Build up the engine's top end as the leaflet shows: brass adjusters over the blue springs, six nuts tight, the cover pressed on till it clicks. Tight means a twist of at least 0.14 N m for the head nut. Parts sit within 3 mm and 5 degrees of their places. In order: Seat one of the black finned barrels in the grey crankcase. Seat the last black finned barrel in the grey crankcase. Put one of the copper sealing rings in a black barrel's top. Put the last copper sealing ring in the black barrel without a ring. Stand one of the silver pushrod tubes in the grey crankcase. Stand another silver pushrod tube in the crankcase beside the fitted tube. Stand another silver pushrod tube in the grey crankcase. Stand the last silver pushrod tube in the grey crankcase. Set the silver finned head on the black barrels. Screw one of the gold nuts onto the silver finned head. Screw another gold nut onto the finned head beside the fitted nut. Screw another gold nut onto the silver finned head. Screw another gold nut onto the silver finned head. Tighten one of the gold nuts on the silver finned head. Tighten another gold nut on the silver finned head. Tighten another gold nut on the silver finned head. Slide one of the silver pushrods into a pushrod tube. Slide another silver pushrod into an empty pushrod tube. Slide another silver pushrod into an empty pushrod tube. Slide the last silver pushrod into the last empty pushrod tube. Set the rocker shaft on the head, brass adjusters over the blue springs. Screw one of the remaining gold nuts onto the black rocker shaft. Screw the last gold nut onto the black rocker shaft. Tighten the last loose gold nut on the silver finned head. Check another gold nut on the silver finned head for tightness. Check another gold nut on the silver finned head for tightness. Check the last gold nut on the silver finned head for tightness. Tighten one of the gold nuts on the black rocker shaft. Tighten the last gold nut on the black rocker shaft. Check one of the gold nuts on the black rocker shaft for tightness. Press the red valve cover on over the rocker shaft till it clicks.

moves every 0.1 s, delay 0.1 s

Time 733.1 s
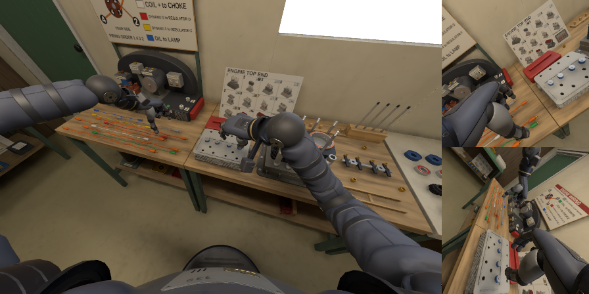C549 R512592337501593537423477560042t515518624i524576626m506576626r490540566l479539559e585607289 L445596365511599499464503407047t515496626i515411626m506456573r490460565l479461559e377540282 E502549

R505513513495518504500 L518516515500499498500t500494500i500506500m500500498r500500499l500500499
R505512513496518503500t500499500m500502500 L517516514500499498500t500499499i500500499m500500501r500500501l500500501
R506513513495517503500 L517516514500498498500t500505499i500497500m500500501r500500501l500500501
R506513513495518504500t500498500i500501499 L518516514500498498500t500503499
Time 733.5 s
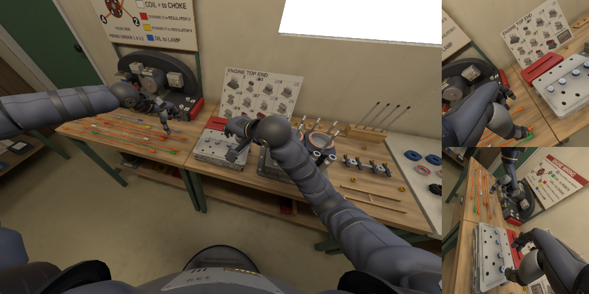C549 R515598343505595529444478580044t515517624i524577626m506577626r490540566l479539559e581610287 L452604371514599499466504406044t515494625i515414626m506456573r490460565l479461559e383542291 E502549

R506512513495518504500 L518516514t500499500i500499500
R506512513495518503500i500502500 L518516514500499498500t500498500i500502500
R506513513495518503500m500501499 L518516515500498498500t500497500
R506513513495518503500t500499500e497497505 L517516515501498498500t500488500i500511500m500500498r500500498l500500498e518505516
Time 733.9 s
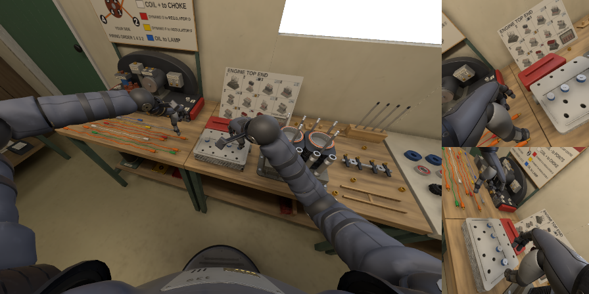C549 R517603348506598520469483593047t515515624i524578625m506578626r490540566l479539559e576612287 L460611377517599498468504405049t515497625i515410626m506456574r490460566l479461560e390545298 E502549

R506513513495518504500m500501500e499495506 L517516514501498498500t500499500i500501500m501500500r500500499l500501500
R507512513495518504500t500499500i499501500m500501500e498495507 L518515514t500490500i500510500m500500498r500500498l500500499
R506513513495517503500e501492509 L516515512500499499500t500503500i500497500m500500501r500500501l500500501
R506512514495517503500t500499500i500501500m500501500e501490510 L513514511500499498500
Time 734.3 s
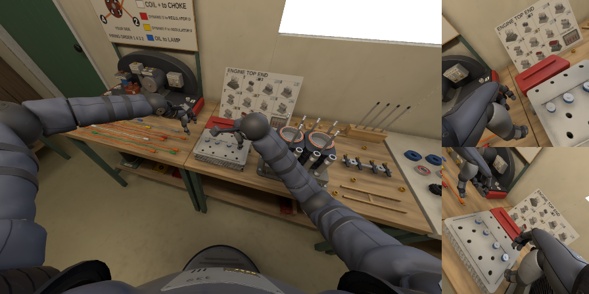C549 R520609353505599510496490599049t515515624i524579626m506579625r490540566l479539559e574611289 L468618383519598499470505405039t515491625i515417626m507456573r490460565l478461559e398548305 E502549

R506514513495518504500e501490509 L508514507
R506515512495518504500e499492507 L505514503
R505518509496513502500e498498502 L502512501
R502519505498506501500 L500509501
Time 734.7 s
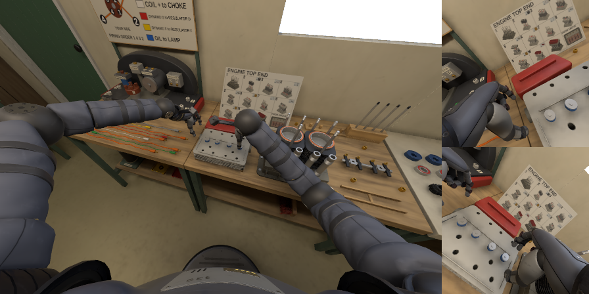C549 R523616359501600502523498597051t514514624i524580626m506580625r490540566l479539559e574607293 L472624386521598499471505404043t515493625i515414626m506456574r490460566l478461560e403552308 E502549

R501514501500502500500 L500506500
L500502499
hold
R500500500
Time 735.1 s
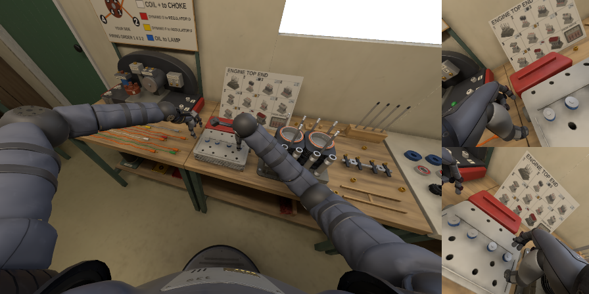C549 R523621360500600500528500596051t514514624i524580626m506580625r490540566l479539559e574608292 L473627387521598499471505404043t515493625i515414626m506456574r490460566l478461560e404553309 E502549

hold
hold
hold
R500505500500501501500 L502510501
R500511500 L504520501
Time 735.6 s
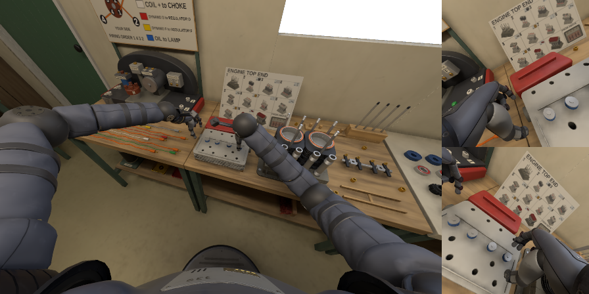C549 R523621360500600500528500596051t514514624i524580626m506580625r490540566l479539559e574608292 L472627387521598499471505404043t515493625i515414626m506456574r490460566l478461560e404553309 E502549

R500513500 L505524500
R500511500499500500500 L504523500
R500509499 L503523499
R499509499500500500500 L502522498
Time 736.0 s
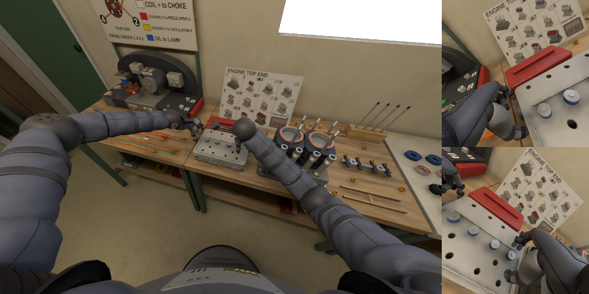C549 R523626360500600499529501596051t514514624i524580626m506580625r490540566l479539559e574610290 L474637387521598499471505404043t515493625i515414626m506456574r490460566l478461560e406559310 E502549

R500509499 L500514494
R500508499 L498506491
R500504499 L498501493
Le499497500
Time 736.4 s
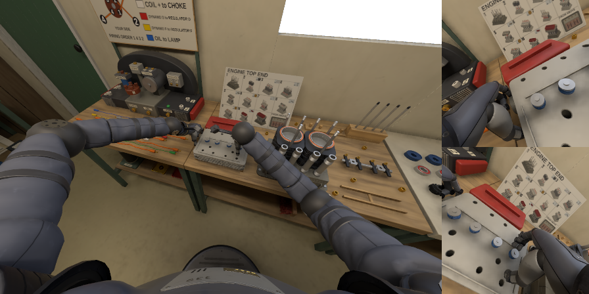C549 R523630360500600500529500596050t514514624i524580626m506579625r490540566l479539559e574611289 L474643384521598499471505404043t515493625i515414626m506456574r490460566l478461560e406563309 E502549

R500502500
hold
R500502499m500502501 L500500499
R498502494 L498500494
